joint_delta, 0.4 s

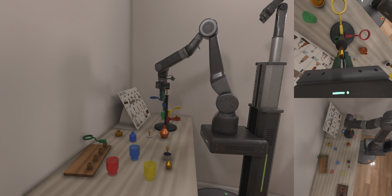R joints 19 24 95 0 61 -55, 438 -197 227, -1 0 -100, -60 80 1, 12. Torso joints 438. Base. Camera 447 1009 450, 8 -98 -18, -100 -9 2

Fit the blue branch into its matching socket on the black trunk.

R499515515499469501488 B500500500
